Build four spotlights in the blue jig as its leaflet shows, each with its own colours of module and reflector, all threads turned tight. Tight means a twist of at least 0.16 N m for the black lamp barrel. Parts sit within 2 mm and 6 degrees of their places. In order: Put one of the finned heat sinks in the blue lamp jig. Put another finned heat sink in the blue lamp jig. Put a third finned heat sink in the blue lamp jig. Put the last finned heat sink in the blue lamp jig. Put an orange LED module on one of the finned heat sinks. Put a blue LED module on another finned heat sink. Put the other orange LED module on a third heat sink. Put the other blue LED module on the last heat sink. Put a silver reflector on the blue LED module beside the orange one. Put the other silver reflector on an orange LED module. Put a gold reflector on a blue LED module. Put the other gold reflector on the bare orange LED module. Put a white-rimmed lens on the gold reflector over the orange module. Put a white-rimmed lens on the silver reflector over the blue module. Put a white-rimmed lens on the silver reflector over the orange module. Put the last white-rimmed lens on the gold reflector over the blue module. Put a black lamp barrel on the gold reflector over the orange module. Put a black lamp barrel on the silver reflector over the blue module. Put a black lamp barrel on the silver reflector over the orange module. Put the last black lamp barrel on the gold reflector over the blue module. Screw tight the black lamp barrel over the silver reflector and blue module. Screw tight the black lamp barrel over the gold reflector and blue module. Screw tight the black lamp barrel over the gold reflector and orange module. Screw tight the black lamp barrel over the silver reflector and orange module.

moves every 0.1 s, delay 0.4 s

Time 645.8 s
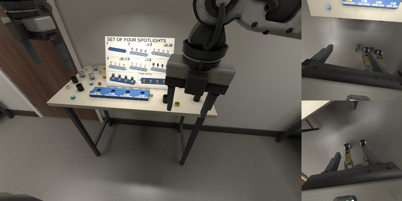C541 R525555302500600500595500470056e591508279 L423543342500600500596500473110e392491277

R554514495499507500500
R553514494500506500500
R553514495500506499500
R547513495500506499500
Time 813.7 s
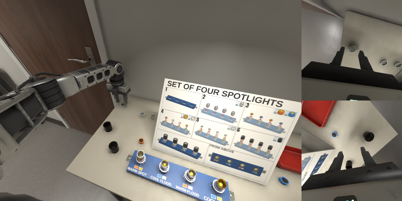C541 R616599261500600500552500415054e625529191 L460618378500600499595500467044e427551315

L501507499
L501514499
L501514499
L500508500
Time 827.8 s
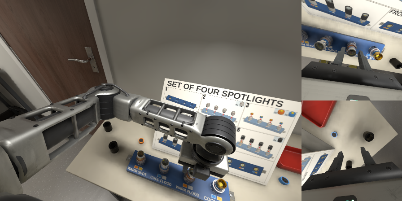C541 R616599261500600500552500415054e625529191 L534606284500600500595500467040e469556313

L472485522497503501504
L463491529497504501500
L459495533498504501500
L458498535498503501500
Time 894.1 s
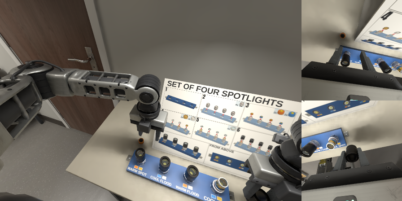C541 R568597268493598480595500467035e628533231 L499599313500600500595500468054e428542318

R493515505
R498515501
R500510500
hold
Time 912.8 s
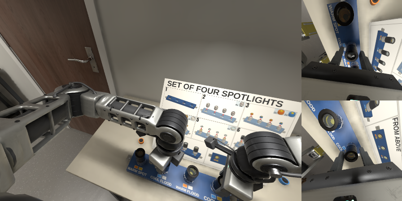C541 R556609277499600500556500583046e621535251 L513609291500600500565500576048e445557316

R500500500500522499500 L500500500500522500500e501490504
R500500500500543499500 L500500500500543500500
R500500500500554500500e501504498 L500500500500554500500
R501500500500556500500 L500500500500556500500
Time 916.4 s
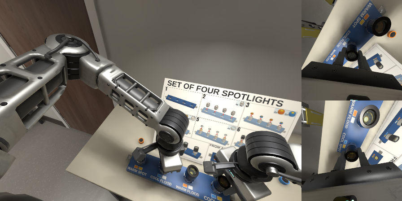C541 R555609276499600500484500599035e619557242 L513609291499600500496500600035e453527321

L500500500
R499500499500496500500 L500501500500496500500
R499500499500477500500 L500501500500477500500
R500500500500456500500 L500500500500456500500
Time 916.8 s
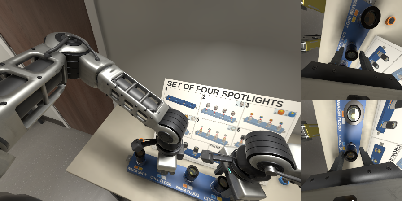C541 R556609277500600500504500600048e619558242 L513609291500600500516500599048e453526321

R500500500500446500500 L500500500500446500500e499506500
R500500500500445500500 L500500500500445500500
R500500500500445500500e502489505 L500500500500444500500
R500500500500444500500 L500500500499444500500
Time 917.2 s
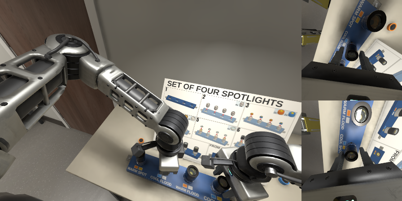C541 R555609277500600500482500598048e619558242 L513609291500600500494500600048e453527321

R500500500500444500500 L500500500499444500500
R500500500500444500500 L500500500500444500500e498504500
R500500500500444500500 L500500500500445501500
R500500500500444500500 L500500500500445501500
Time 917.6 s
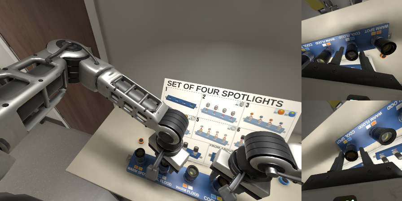C541 R555609277500600500416500555048e620554244 L513609291500600500423500564048e452530321

R500500500500445500500 L500500500500444500500
R500499500500445500500e502490504 L500500500501444500500
R500499500500444500500 L499500500500444500500
R500500500500444500500 L500500500500444500500
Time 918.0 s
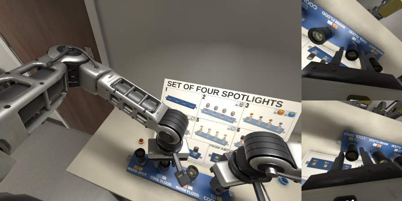C541 R555610277500600500403500476048e620551245 L513609291500600499401500488048e451533321

R500500500500444500500 L500500500500444500500e498508499
R500500500500444500500 L500500500500445500500
R500500500500444500500 L500500500500445500500
R500500500500445500500e500492503 L500500500500444500500
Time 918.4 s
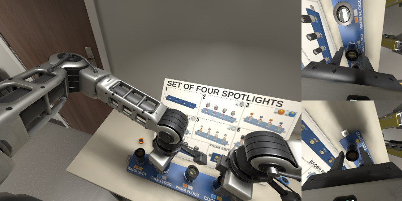C541 R556609277500600500451500413048e621547247 L513609291500600500441500419048e449537321

R500500500500445500500 L500501500500444500500
R500500500500444500500 L500500500500444500500e498509498
R500500500500444500500 L500500500500444500500
R500500500500444500500 L500500500500444500500
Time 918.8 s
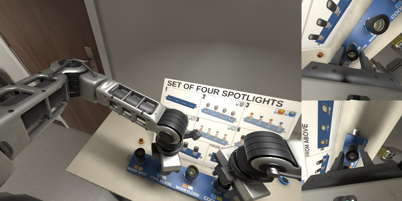C541 R556609277500600500531500405048e621544248 L513609291500600500519500402048e448541321

R500500500500444500500e500489504 L500501500500445500500
R500500500500444500500 L500500500500445500500e498511497
R500500500500445500500 L500500500500444500500
R500500500500445500500 L500500500500444500500
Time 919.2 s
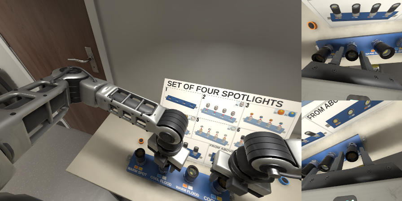C541 R556609277500600500590500457048e621541249 L513609291500600500585500447048e447546320

R500500500500444500500 L500500500500444500500e498511496
R500500500500448500500 L500500500500448500500
R500500500500467500500 L500500500500467500500
R500500500500487499500
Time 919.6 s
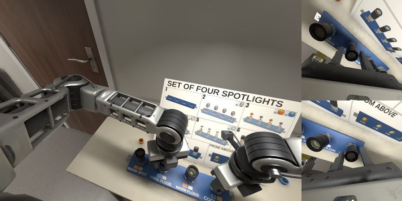C541 R556609277499600500593500536048e621537250 L513609291500600500597500525048e446551318

L500500500500498500500
L500500500
hold
R500500500500501500478 L500500500500500500478
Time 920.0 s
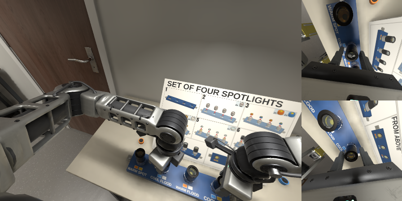C541 R556610277499600500556500583048e621535251 L513609291500600500566500575048e445556316

hold
hold
hold
R500500500500504500500 L500500500500504500500
R500500500500522500500 L500500500500523500500
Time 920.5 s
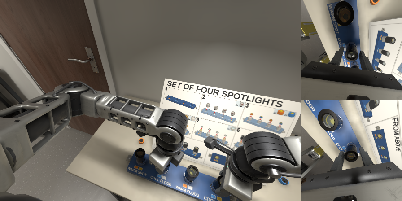C541 R556609277500600500556500583046e620535252 L513609291500600500565500576037e445556316

R500500500500543500500 L500500500500544500500e502488505
R500500500500554500500 L500500500500554500500
R500500500500556500500 L500500500500555500500
R500500500500555500500e501505497 L500500500500556500500
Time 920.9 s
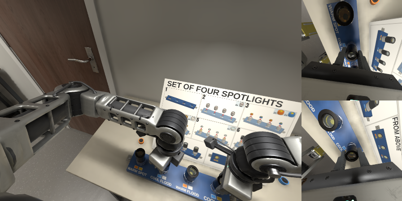C541 R555609277500600500558500582035e620535252 L513609291500600500567500575035e445556316

R500500501500555500500 L500500500500556500500
R500500501501556500500 L500500500500556500500e503485504
R500500501501553500500 L500500500500552500500
R500500501501533500500 L500499500500533500500
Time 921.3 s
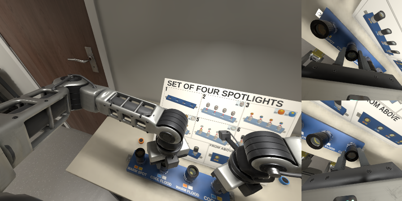C541 R555609276500600500597500524035e621538250 L513609291500600500599500513035e446551318

R500500501501513501500 L500499500500513500500
hold
hold
R500500501500522500500 L500500500500522500500
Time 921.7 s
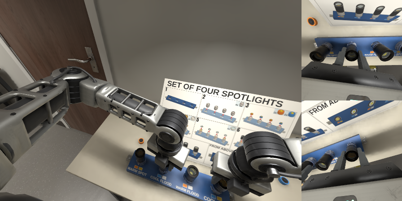C541 R555609276500600500585499448035e621541249 L513609291500600500579500438035e447545320

R500500501500545500500 L500500500500545500500
R500500501501554500500e500504498 L500500500500555500500
R500500501501555500500 L500500500500556500500
R500500501501556500500 L500500500500556500500e504487502
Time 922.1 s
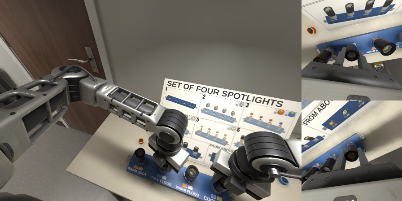C541 R556609276500600500579500438035e621542249 L513609291500600500571500429035e447545320

R500500501500556500500 L500499500500556500500
R500500501500556500500 L500499501500555500500
R500500501501556499500 L500500501500555500500
R500500501501556499500 L500500501501556500500
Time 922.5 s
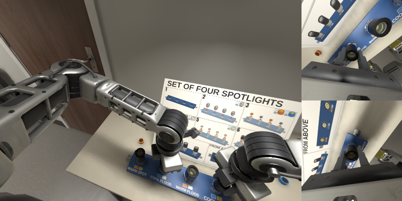C541 R556609276500600499519500402035e621544248 L513609291500600499506499400035e448541321

R500500501501556500500 L500500500501556499500e504488501
R501500501500556500500e500505497 L500499501500556499500
R501499501500556500500 L500499501500556500500
R500500501500556499500 L500499501501556500500
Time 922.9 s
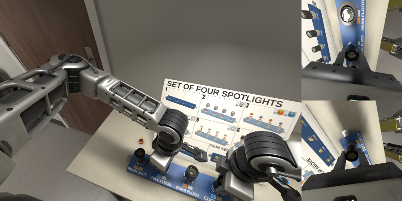C541 R555610276500600499441499419035e621548246 L513609291500600499432499427035e449537321

R500500501501556499500 L500500500501556500500
R500500500501555499500 L500500500500556500500
R500500500500555500500e500505497 L500500500500556500500
R500499501500556500500 L500499500500556499500
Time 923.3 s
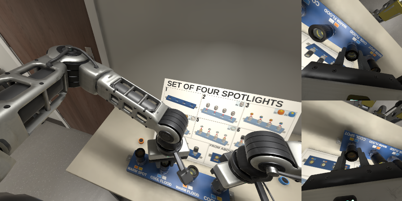C541 R555609276499600499401499488035e621551245 L513609291500600499400500500035e451533321

R500499501500556500500 L500499500500556499500e503491499
R500500500500556500500 L500499500500556500500
R500500500501552500500 L500500500500552500500
R500500500501533500500 L500500500500533500500
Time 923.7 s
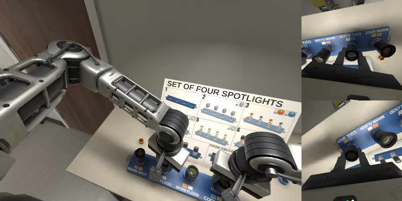C541 R555609276500600500423500564035e620554244 L513609291500600500432500573035e452530321

R500500501500513500514 L500500500500512500513
L500499500500502500500
hold
L500500500
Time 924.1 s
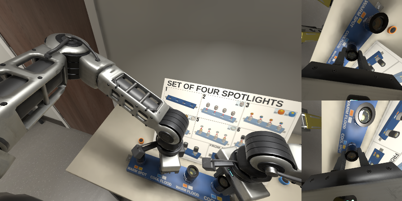C541 R555609276500600500493500600035e619558242 L513609291500600500505500600035e453527321

R500500499500496500500 L500501500500496500500
R500500499500476500500 L500500500500477500500
R500500500500455500500 L500500500500456500500e499504500
R500500500500445500500e502489505 L500500500500445500500
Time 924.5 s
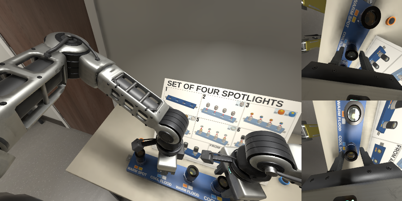C541 R556609277500600500504500600049e619558242 L513609291500600500516500599048e453526321

R500500500500444500500 L500500500500443500500
R500499500500443500500 L500500500500443500500
R500500500500443500500 L500500500500443500500
R500500500500443500500 L500500500500442500500e497507500
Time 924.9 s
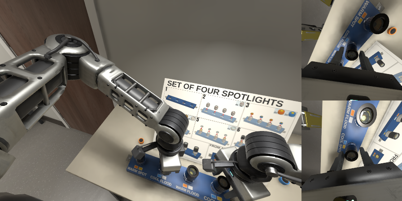C541 R555609277500600500471500596049e619557242 L513609291500600500483500599048e453527321

R500500500500443500500 L500500500500443500500
R500500500500443500500 L500500500500443500500
R500500500500443500500e502490504 L500501500500443500500e497508500
R500500500500443500500 L500500500500443500500
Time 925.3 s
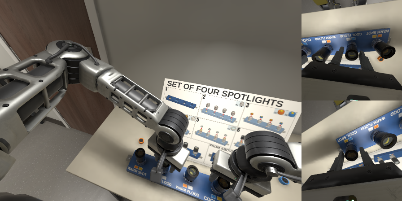C541 R555609277500600500410500543049e620553244 L513609291500600500416500554048e452531321

R500500500500443500500 L500500500500443500500
R500500500500443501500 L500500500500443500500
R500500500500443501500 L500500500500443500500e499507499
R500500500500443500500 L500500500499443500500
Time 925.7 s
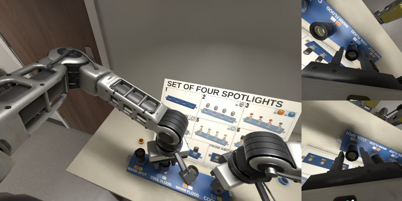C541 R555610277500600500408500462049e620550246 L513609291500600500404500473048e450534321

R500500500500443500500e500490505 L500500500499443500500
R500500500500443500500 L499500500500443500500
R500500500500443500500 L500500500500443500500
R500500500500443500500 L500500500500443501500
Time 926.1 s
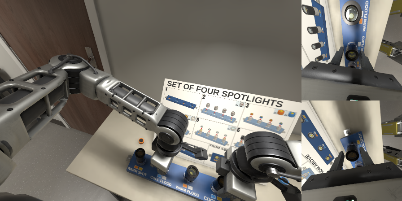C541 R556610277500600500466500406049e621547247 L513609291500600500455500410048e449538321

R500500500500446500500 L500500500500446501500e499507499
R500500500500466500500 L500500500500466500500
R500499500500487500500
L500500500500498500500
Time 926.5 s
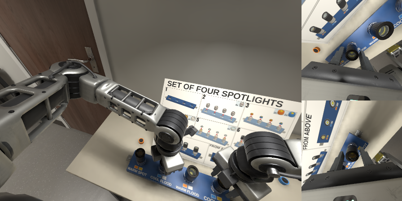C541 R556609277500600500547500412049e621543248 L513609291500600500537500407048e448543320

R500500500
hold
R500500500500500500478 L500500500500500500478
R500500500
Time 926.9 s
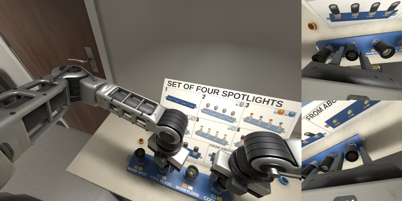C541 R555609277500600500585500447049e621541249 L513609291500600500578500437048e447545320

hold
hold
R500500500500504500500 L500500500500504500500
R500500500500522500500 L500500500500521500500
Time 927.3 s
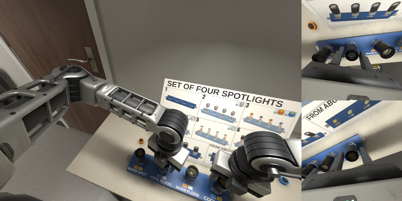C541 R555609277500600500585500447044e621541249 L513609291500600500578500437040e447545320

R500500500500541500500e500503499 L500500500500540500500
R500500500500551500500 L500500500500549500500
R500500500500553500500 L500500500500551500500
R500500500500553500500 L500500500500552500500
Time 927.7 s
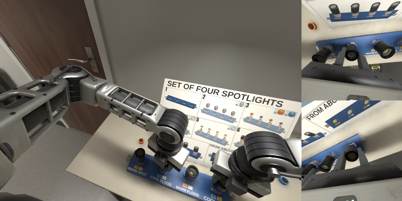C541 R555609277500600500584500445035e621541249 L513609291500600500577500436035e447545320

R500500500500553500500 L500500500500552500500e503487502
R500500500500553500500 L500500500500551500500
R500500501500553500500 L500500500500551500500
R499500501500554500500 L500500500500552500500
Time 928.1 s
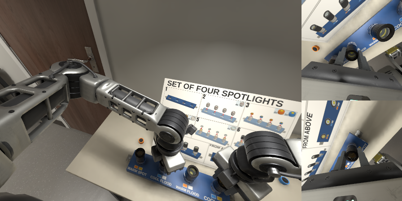C541 R556609276500600500531500405035e621543248 L513609291500600500522500402035e448542320

R499500501501554500500e500505498 L500500500500552500500
R500500501501553500500 L500500500500551500500
R500500501501553500500 L500500500500551500500
R500500501501553500500 L500500500500552500500e502490501
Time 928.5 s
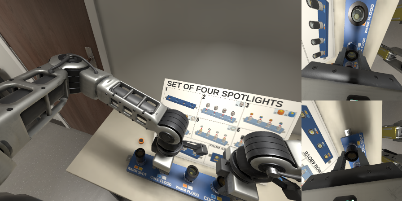C541 R556609276500600499456499410035e621547247 L513609291500600500449500414035e449537321

R500500501501553500500 L500500501500552500500
R500500502501553500500 L500500501500551500500
R500500502501553500500 L500500501500551500500
R500500502501553500500e499506498 L500500501500552500500
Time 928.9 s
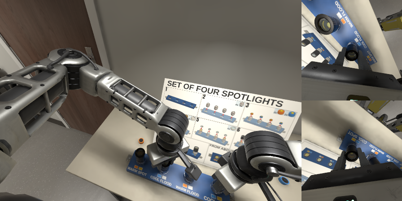C541 R556609276500600499405500468035e621550246 L513609291500600500404500472035e450534321

R500500502501554500500e500503499 L500500500500552500500e504490500
R501500501500555500500 L500500500500553500500
R500500500500551500500 L499500500500550500500
R498500500500532500500 L499500500500532500500
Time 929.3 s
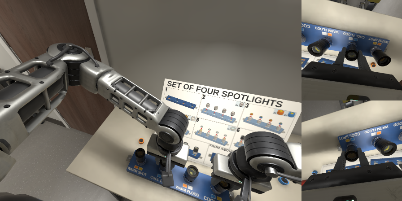C541 R555610276500600499410500543035e620554244 L513609291500600500411500545035e452531321

R499500500500513500500
hold
hold
R500500501500501501517 L500500500500501500517
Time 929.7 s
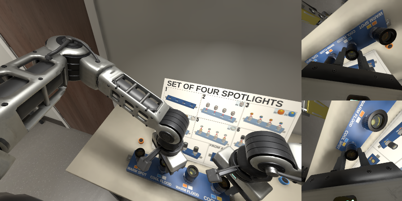C541 R556609277500600500463500593036e619555243 L513609291500600500464500593036e453528321

hold
L500500500
hold
R500500499500499500500 L500499500
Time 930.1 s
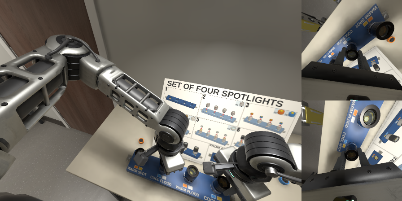C541 R556609276500600500474500596036e619556243 L513609291500600500473500596035e453528321

R500496499500495500500 L500496500500496500500
R500492500500491500500 L500492500500491500500
R500488500500489500500 L500489500500488500500
R499487500500487499500 L499486501500487500500
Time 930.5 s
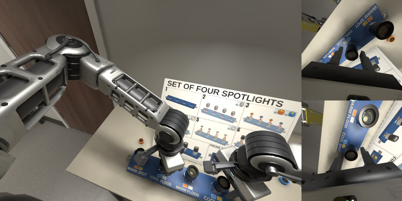C541 R556609277499600500474500597053e619556243 L513609291500600500474500597053e453528321

R495484502500485500500 L496484502500485500500
R491482504500483500500 L491483503500483500500
R485485505500482500500 L485485505500482500500
R479490506500482500500 L480490507500482500500
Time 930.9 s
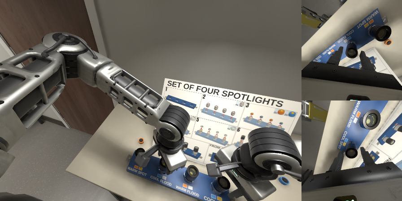C541 R556605276500600500462500592053e620554243 L513605291500600500461500592053e452526321

R474495509500482500500 L474495509500482500500e470493497
R471498510500482500500 L471498510500482500500
R472502509500482500500 L472502509500482500500
R475506508500482500500 L476506508500482500500
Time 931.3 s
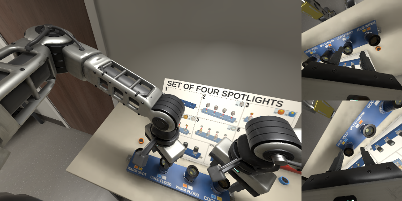C541 R551599278500600500440500580053e618552249 L508599293500600500440500580053e447523321

R482511507500482500500 L482511506500482500500
R487514505500483500500 L487515504500483501500
R493516503500485501500 L493516502500485501500
R497515501500487501500 L497515502500487500500
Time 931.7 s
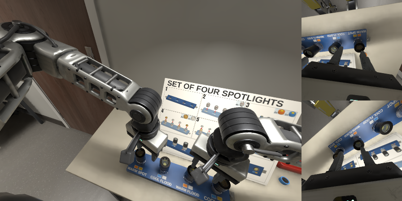C541 R539598282500600500421500561053e609554261 L497598297500600500420500561053e433521320

R499513500501488500500 L499513501500488500500
R500510500501489500500 L500510500500489500500
R500507500500492500500 L500507500500493500500
R500504500500496500500 L500504500500496500500
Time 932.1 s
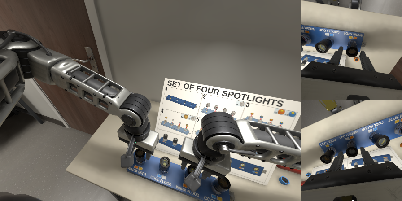C541 R534604284500600499408500540053e604557266 L492604298500600500408500540053e427525318

R500502500500498500500 L500502500500498500500
hold
hold
hold
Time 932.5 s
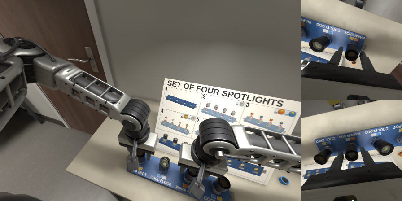C541 R534608284500600500404500527053e604558265 L492608299500600500404500527053e427528318

R500500500500477500495 L500499500500477500496e500500500
R500500500500454500500 L500499500500453500500
R500499500500444500500 L500500500500443500500
R500500500500443500500 L500501500500443500500
R500500500500443500500e501484506 L500500500500443500500
